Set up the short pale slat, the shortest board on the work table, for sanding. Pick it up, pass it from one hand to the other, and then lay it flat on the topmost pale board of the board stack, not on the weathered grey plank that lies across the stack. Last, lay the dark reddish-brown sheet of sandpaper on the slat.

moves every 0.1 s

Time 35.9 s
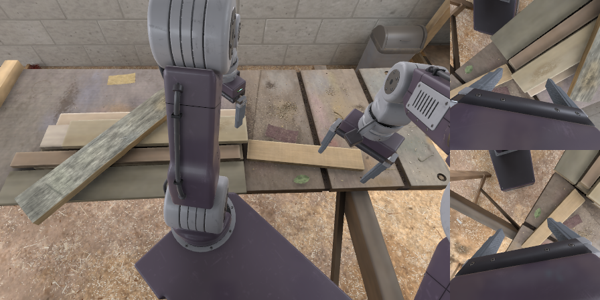C559 R578633322500600500430500571110e565546262 L502640369500600500430500571110e494538316

R500499499 L500499499
R500502499 L500501499
R500508498e500509500 L500508499e500509500
R500516498e500517499 L500516498e500518499
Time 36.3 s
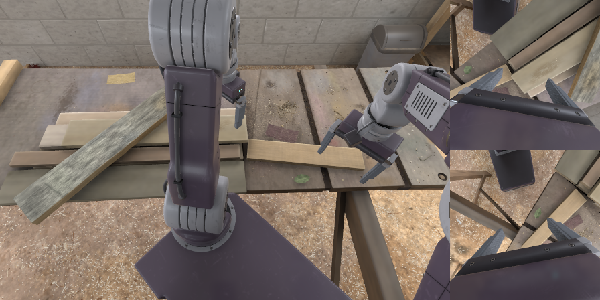C559 R578634322500600500430500571110e565545263 L502640369500600500430500571110e494537316

R500523498e500522500 L501522498e500522500
R501525499e500522501 L501524499e500522502
R501523499e500522501 L500523499e500522501
R500521499e500521500 L500521499e500521500
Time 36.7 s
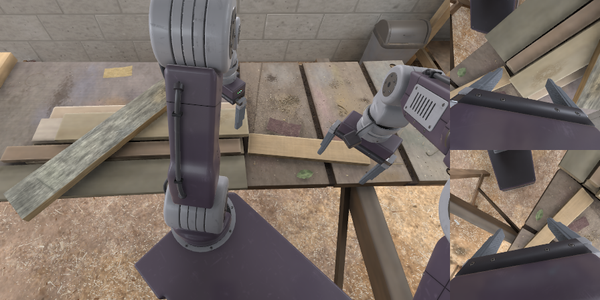C559 R578635322500600500430500571110e565545263 L502641369500600500430500571110e494537316

R500520498e500520500 L500520498e500520500
R500518498e500519499 L500518498e500520499
R500512499e500519498 L500512499e500519496
hold
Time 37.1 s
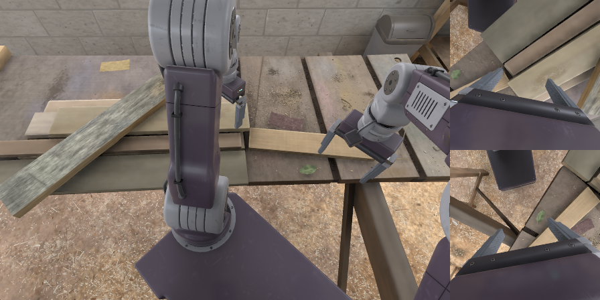C559 R578633322500600500430500571110e565545263 L502640369500600500430500571110e494537316

R500500498
hold
hold
hold
R500502503500503501500 L506499498501503499500
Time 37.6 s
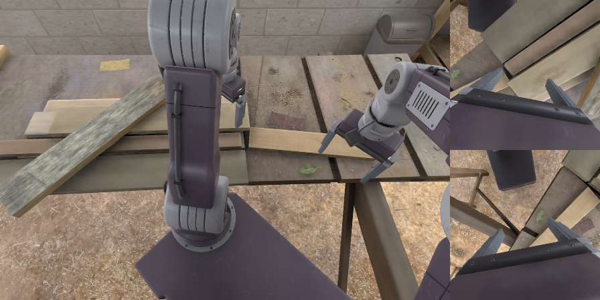C559 R578633322500600500430500571110e565546262 L502640369500600500430500571110e494538316

R501506507500507502500 L513499497501507497500
R501510512500512504500 L521499496501512496500
R501513516500515505500 L526500496501516495500
R501514518500517506500 L529500495501517493500
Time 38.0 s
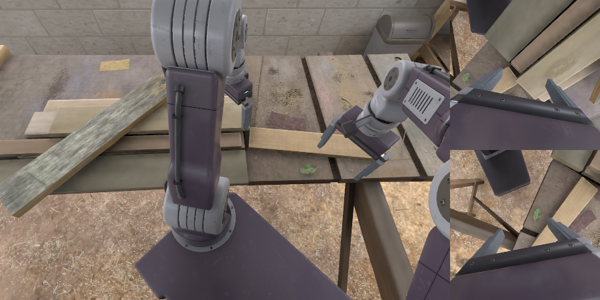C559 R578637327495600499442497581110e567551268 L510640368505600501442503582110e496538315

R502514518501517506500 L530499495501517493500
R502514519501517505500 L530499495502517493500
R501514519501517505500 L530499494502517493500
R501514518501517506500 L529499494501517493500
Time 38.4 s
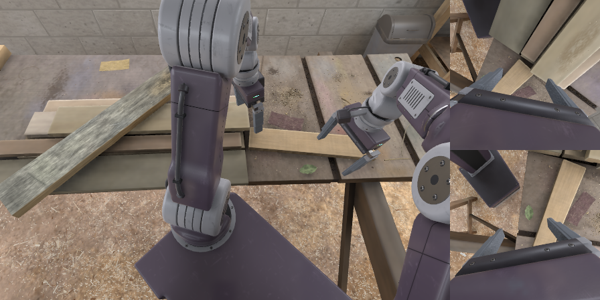C559 R579644335487599502465494593110e571559275 L523640366515599500465505594110e498538315

R501514518501518506500 L530498495501517493500
R501514519500518506500 L530498495501517493500
R501513519500517505500 L529499494502518493500
R502513519501517505500 L529499494502518492500
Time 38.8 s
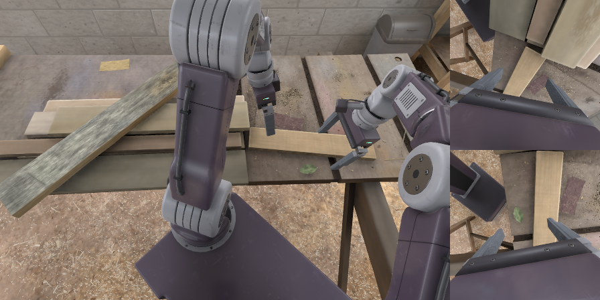C559 R579650344479598506491492599110e575568281 L536640364524597496491506599110e500539316

R501513519501517506500 L529499494501517492500
R501514519501517506500 L529499494501517493500
R502514520501517505500 L529499494501517493500
R502513520501517505500 L529498494502517493500
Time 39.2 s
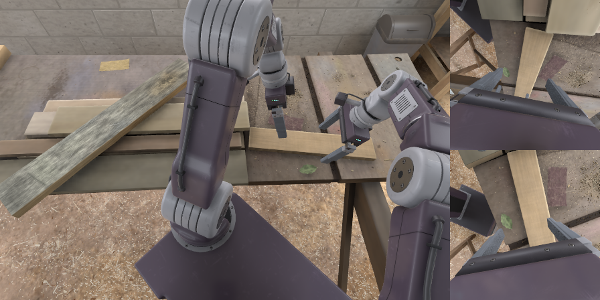C559 R580656352474596512517492598110e578579285 L548640362532594491518504598110e504541319

R502513518500516505500 L528498494502516493500
R501510514500512504500 L522499495501512495500
R501506509501508503500 L514499497500508496500
R500502505501505502500 L507498497500505498500
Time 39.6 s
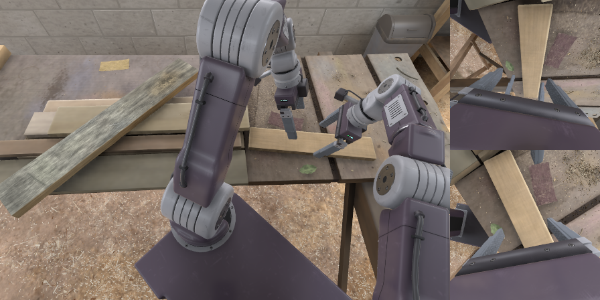C559 R580661359470594517535494593110e579589287 L557640360536592485536501593110e507543322

R500501502 L503498498
R500500500501501500500
L500500499500500499500
hold
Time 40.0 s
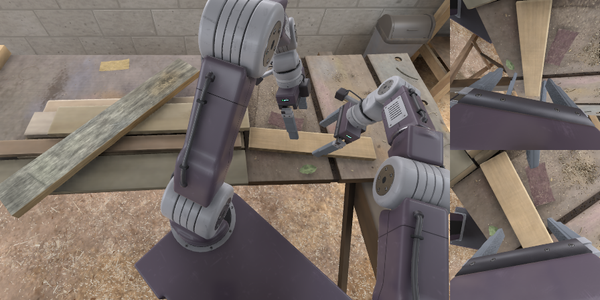C559 R581661360470594518538494592110e579590287 L558639360537592485538500593110e508544322

L500499499
hold
hold
R500498497 L500499498
L500498497
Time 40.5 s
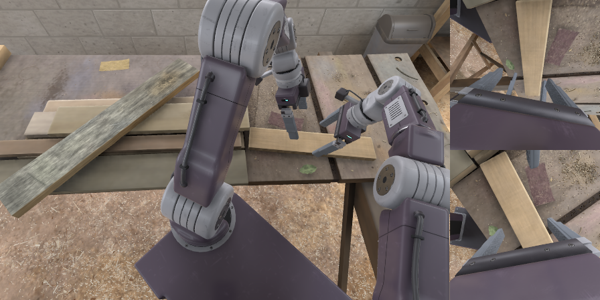C559 R581661360470594519538494592110e579589287 L558639360537591484538500593110e508544322

hold
hold
hold
R496506500
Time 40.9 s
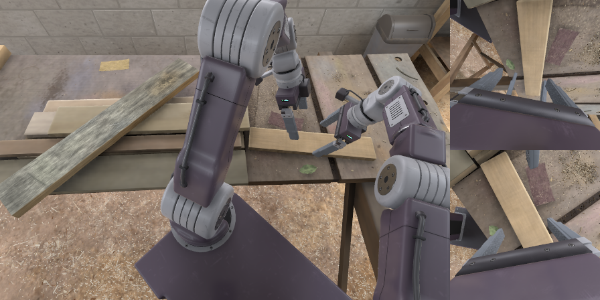C559 R581661360470594519538494592110e579588287 L558639360537591485538500593110e508543322

R493512503
R493516504
R494516503500500500500
R494515502
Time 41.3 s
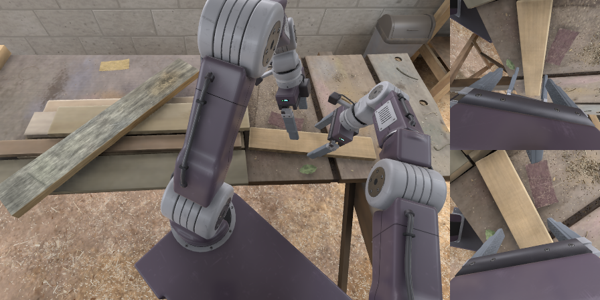C559 R578667361470594518538494592110e578594289 L558639360537591485538500593110e508543322

R495513502500500500485
R497508501
R499503499501500500462
R499502498
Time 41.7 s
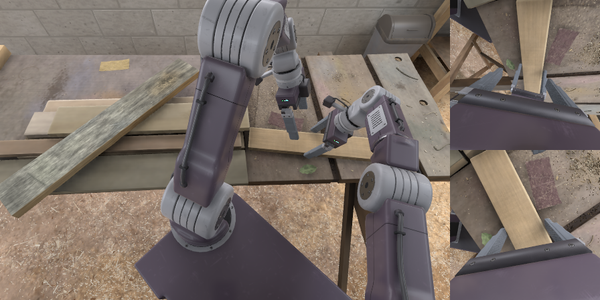C559 R577671362470594518537494593097e578598289 L558639360537591485538500593110e508543322

hold
hold
hold
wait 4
R503498498
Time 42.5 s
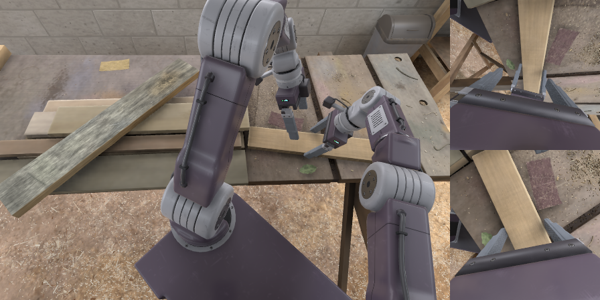C559 R577671362470594518536493593095e578598290 L558639360537591485538500593110e508543322

R506495496
R509492496
R508490496
R505492497
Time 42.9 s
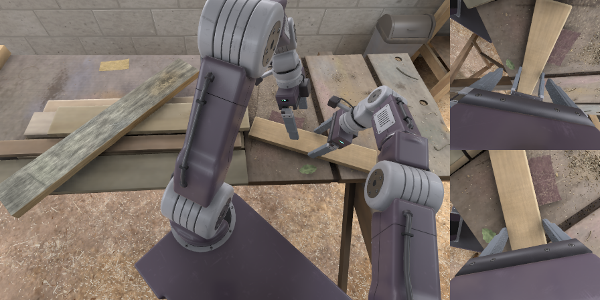C559 R579669361470594518537494593088e579595288 L558639360537591484538500593110e507543322

R502494498
hold
hold
hold
hold
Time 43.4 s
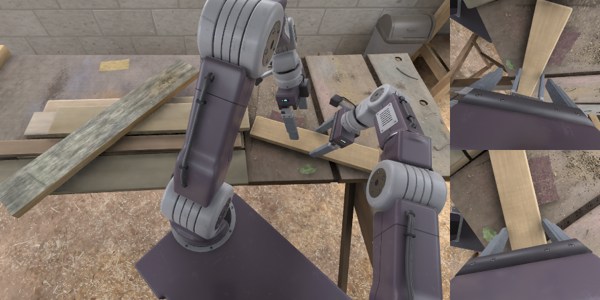C559 R580668361470594518538494592088e579595288 L558639360537591484538500593110e508543322

R500491498
R501482498
R500470497
R498463495499500501500
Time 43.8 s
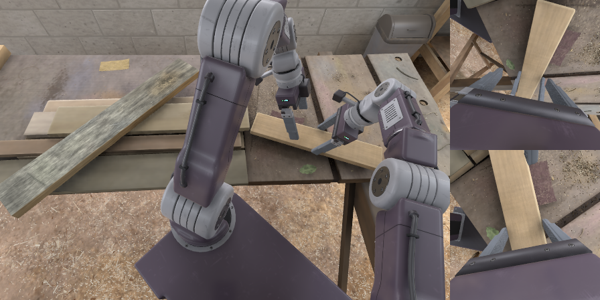C559 R580662360470594518538494592088e579591288 L558639360537591484538500593110e507543322

R489463491498500501500
R481470487497500501500
R480480487497500502500
R484489489497500502500
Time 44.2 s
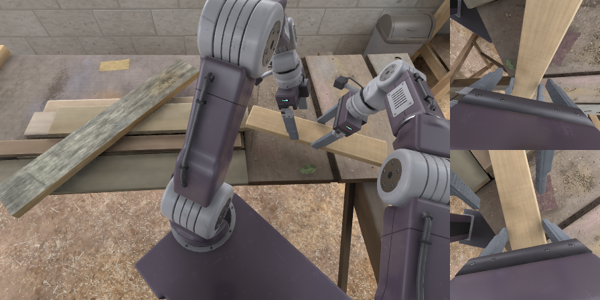C559 R574650357469594515538498592088e576580286 L558639360537591484538500593110e508543322

R491495493
R496497496
hold
hold
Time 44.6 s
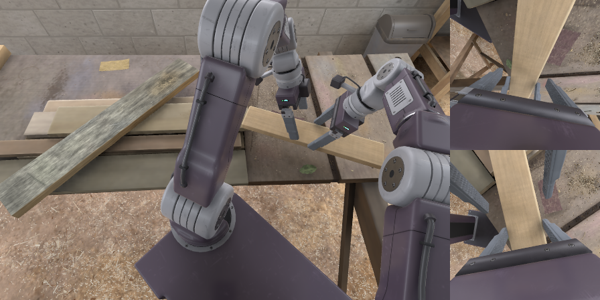C559 R571649355468594513538500592088e575578285 L558639360537591484538500593110e508543322

hold
L502506499
L505513499501499500500
L506516498
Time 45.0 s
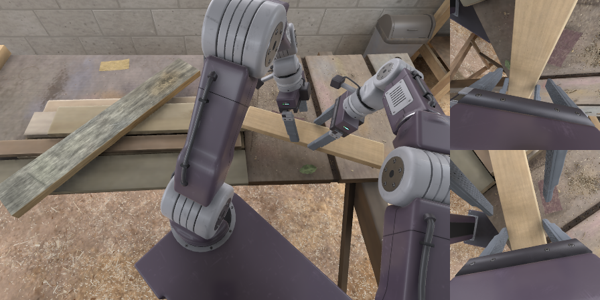C559 R571649355468594513538500592088e575578285 L560643360537592485537500593110e509544323

L506516497
L506515496
L506512496500500500462
L504508497
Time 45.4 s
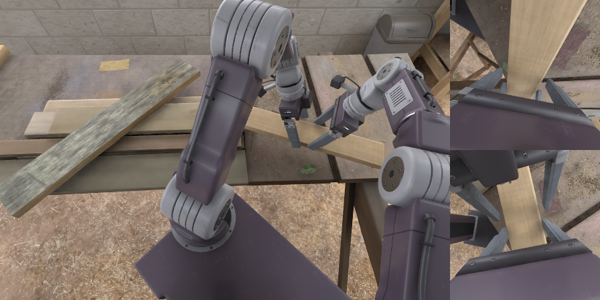C559 R571649355468594513538500592088e575578285 L562649359537592485537500593110e511547325

hold
L500500498
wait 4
R500499498500500500522
hold
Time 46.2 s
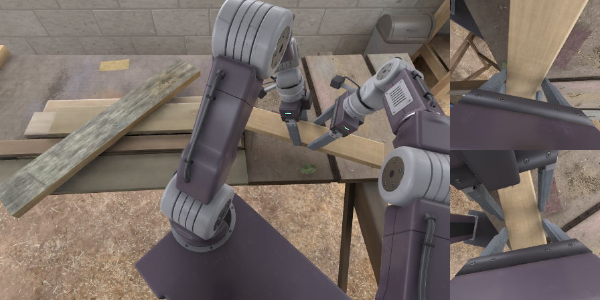C559 R571649355468594513538500593088e575578285 L562650359537592485537500593087e512547326

hold
L500499499
hold
hold
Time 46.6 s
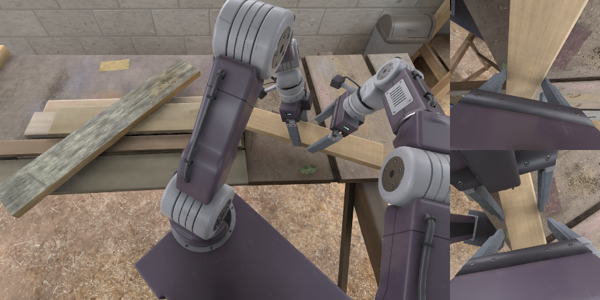C559 R571649355468594513538500593110e575578285 L562650359537592485537500593087e512547326

R501495498
R504486497
R509476493 L496498500500499500500
R514468489 L488498502500497500500
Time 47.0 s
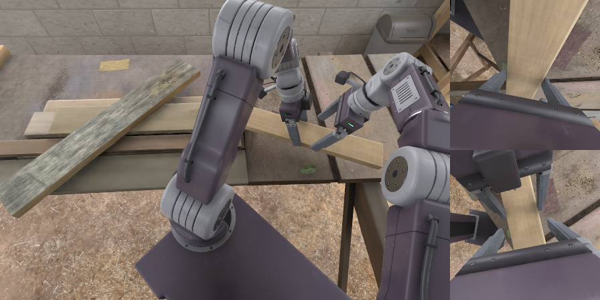C559 R573644354468594513538500593110e576576284 L562650359537592485537500593087e512547326

R518471482 L477498506500495499500
R522482472 L466498511500492499500
R521492468 L457498515500490500500
R517497473 L452499516500489500500
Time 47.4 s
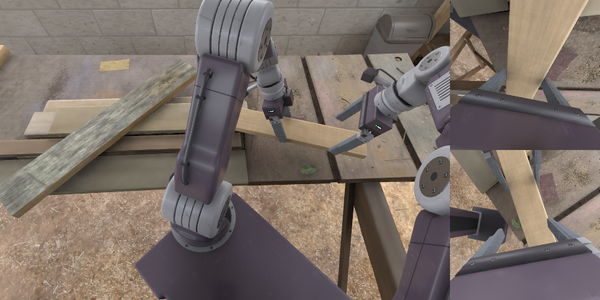C559 R582635345468594514538499592110e579565277 L549650364539591489526500596087e505545326

R511499482 L451499516500489500500
R505499491 L450499517500489501500
L450499517500489501500
L450499517500489500500
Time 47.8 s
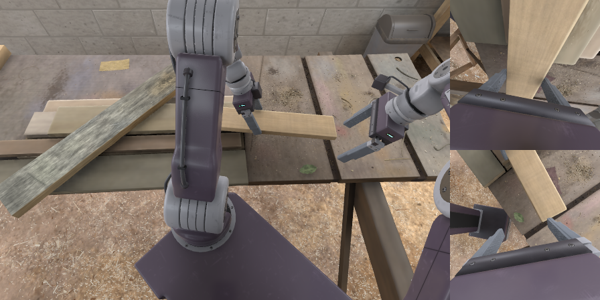C559 R585635340468594514538499593110e580562274 L528651372540592496510500599087e495545328

L450499516500489500500
L450500516501489501500
L451499517501489501500
L451499517500489500500
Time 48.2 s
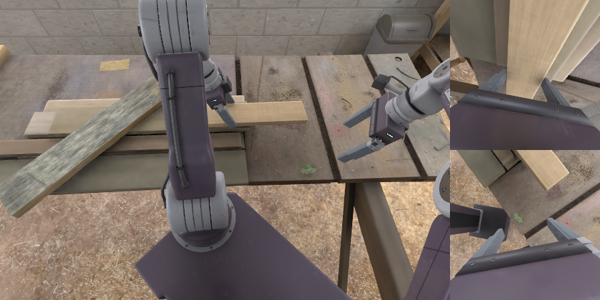C559 R585635340468594513538500593110e580562274 L507651380540592503494500600087e485546330

L459503513500490500500
L473511508500493500500
L487515504
L496512501
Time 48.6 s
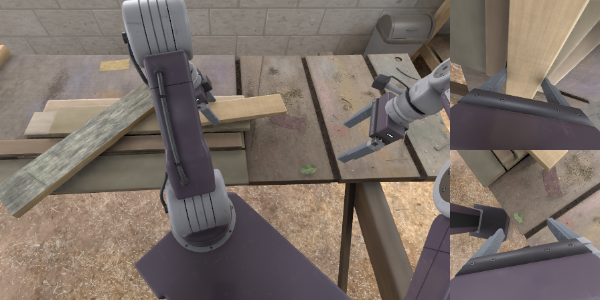C559 R585635340468594513538500593110e581562274 L495656384540592506484501599087e479550334

L499507499
hold
L500499498500500501500
hold
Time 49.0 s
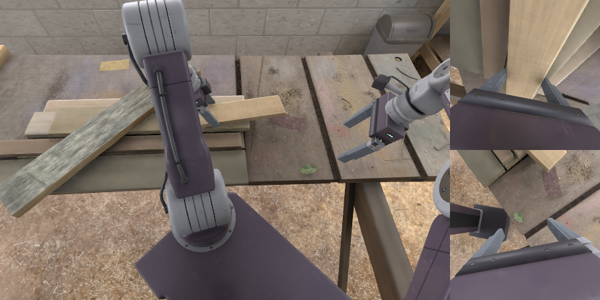C559 R585635340468594513538500593110e580562274 L494658384540591507484499599087e478551335

L500499499
hold
L500501499
hold
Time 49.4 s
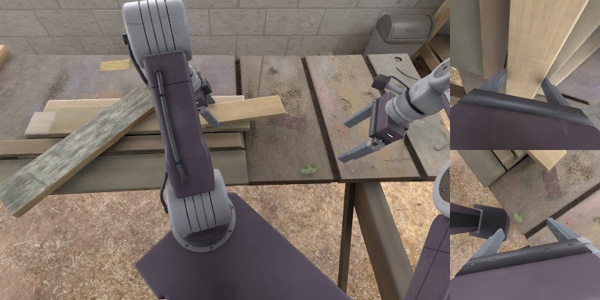C559 R585635341468594513538500593110e580562274 L494658385540592508484499599087e478551335

hold
hold
L500501498499500500522
hold
hold
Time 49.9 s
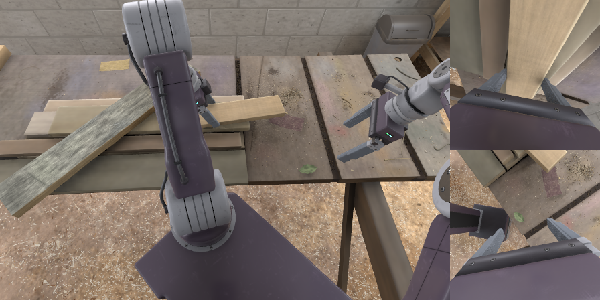C559 R585635341468594513538500593110e580562274 L494658385540591508484499599101e478551335

hold
hold
hold
L500496499
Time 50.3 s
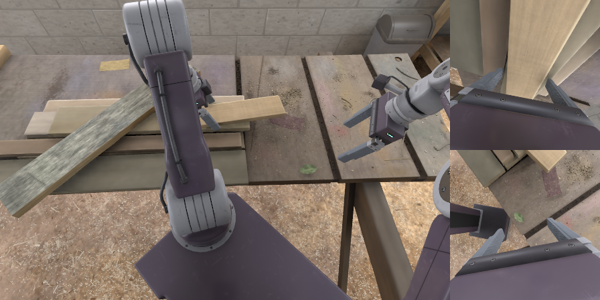C559 R585635340468594513538500593110e580562274 L494658384540592507484500599109e478551335

L500487499
L503478499500500501472
L517473499500503503500
L532475499500507505500
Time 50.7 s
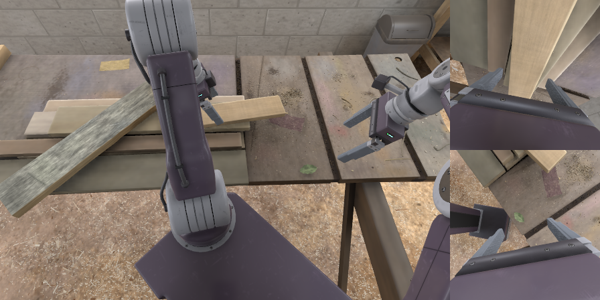C559 R585635341468594513538500593110e581562274 L499649385537593506487499599109e481548331

L545485500500509507500
L552495501501510508500
L554499501501511508500
R500499499 L554500500501511508500
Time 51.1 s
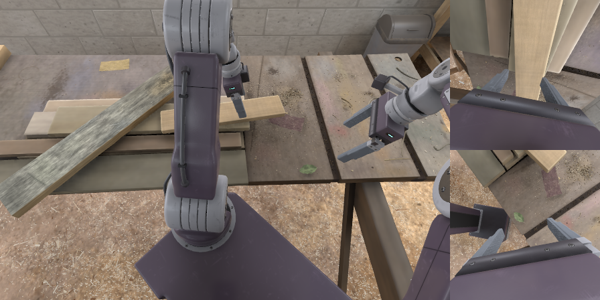C559 R585635341468594513538500593110e580562274 L520647385525597501502498600081e494546330

L554500500501511508500
L555499500501511508500
L555499500501511509500
L554500500501511509500
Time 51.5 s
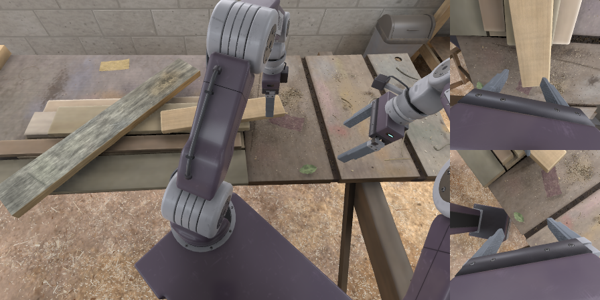C559 R585635341468594513538500593110e580562274 L544647385511599499519498598081e509551333

L554500501501511508500
L551503501501510507500
L539519500501507506500
L525535500501505503500
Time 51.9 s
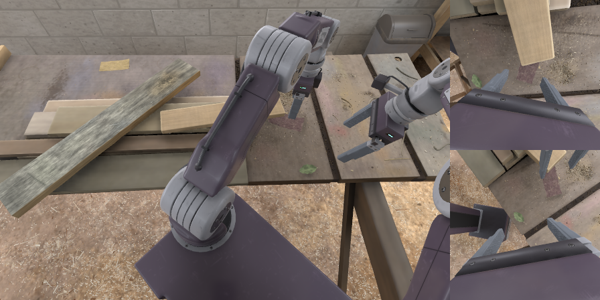C559 R585635341468594513538500593110e580562274 L561651385501600499531500595081e525564336

L511536500501503501500
L503527500
L500515500
L499505500
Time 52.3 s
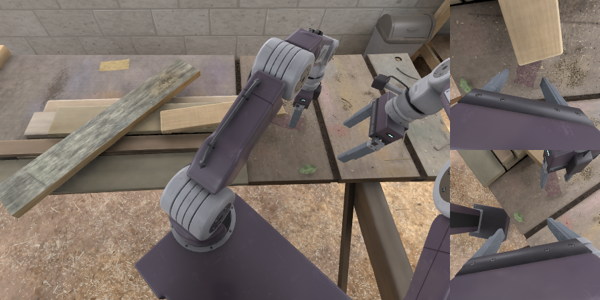C559 R585635340468594513538500593110e580562274 L565664386499600500533500594081e529571338

L499500499
hold
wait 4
L499499500
hold
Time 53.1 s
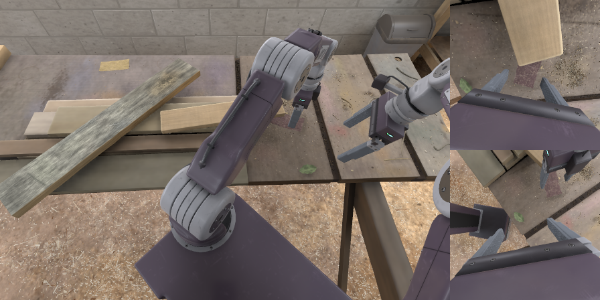C559 R585635341468594513538500593110e580562274 L564664386500600500533500594081e528571338

hold
hold
L499508500
L498517502500501500500
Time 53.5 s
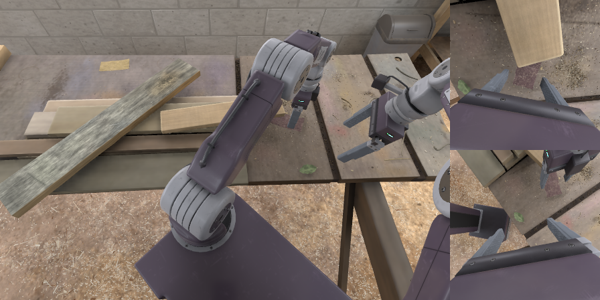C559 R585635341468594513538500593110e580562274 L564666386500600500533500594081e529572339

L498519503500502500500
L498516502
L499513500
L499511499
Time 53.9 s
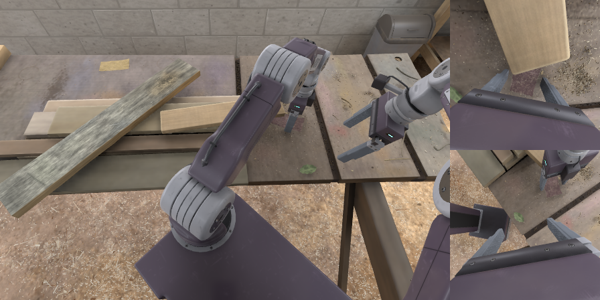C559 R585635340468594513538500593110e580562274 L563673387500600500535500594081e529576341

L500506499
hold
hold
L499500500500500500474
hold
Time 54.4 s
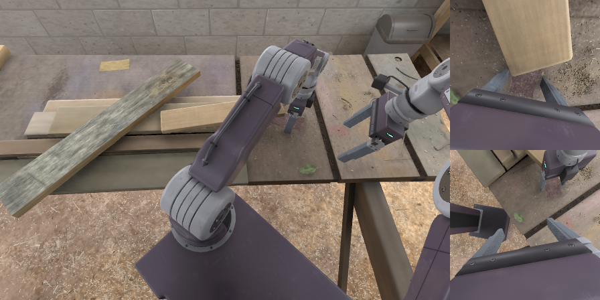C559 R585635341468594513538500593110e580562274 L564674387500600500535500594081e529577341

hold
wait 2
L499500499
hold
hold
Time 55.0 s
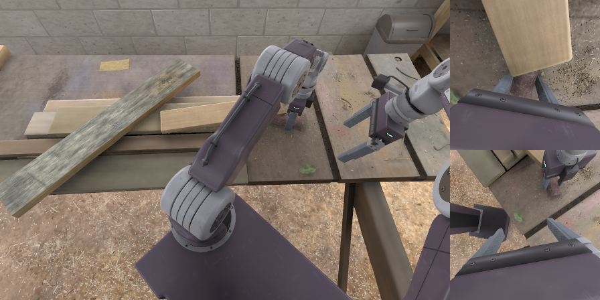C559 R585635341468594513538500593110e580562274 L563674387500600500535500594055e529577341

L505492499
L513485498
L528480496
L539478495
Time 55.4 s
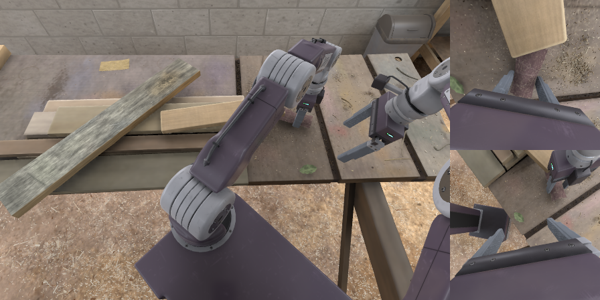C559 R585635341468594513538500593110e580562274 L572668387500600500535500594056e532579340

L529466495
L511455497
L501458498
L499469498
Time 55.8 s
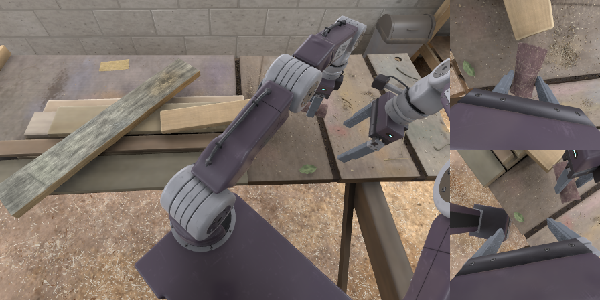C559 R585635340468594513538500593110e580562274 L577652386500600500535500594056e535580338

L499483499
L500493499
hold
hold
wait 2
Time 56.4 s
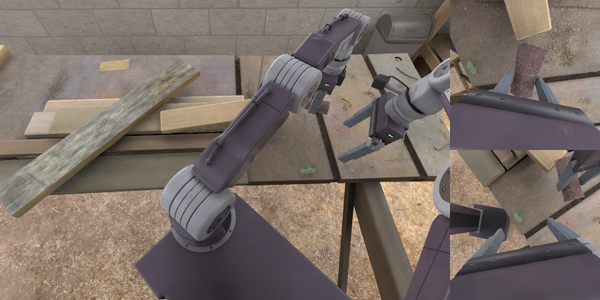C559 R585635340468594513538500593110e580562274 L577649386500600500535500594056e535580338

L489499499500498500500
L478499499500496500500
L464498498500493500500
L454499498501491500500
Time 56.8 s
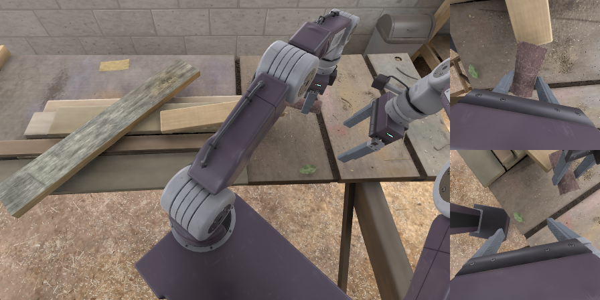C559 R585635340468594513538500593110e580562274 L568649386500600500529500596056e529570337

L449499498501490500500
L448499497500490500500
L448499497499489500500
L448499498499489501500
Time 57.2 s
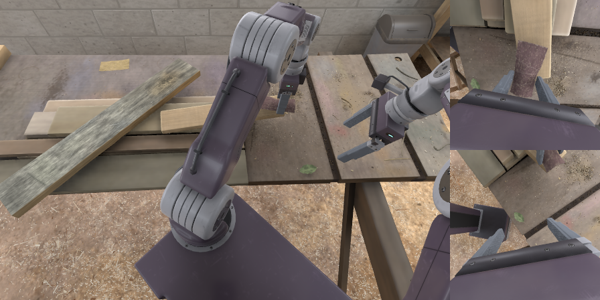C559 R585635341468594513538500593110e580562274 L547649386501600500514499599056e517557334

L448499498500489501500
L448499498500490501500
L448499498500490501500
L448499498500490501500
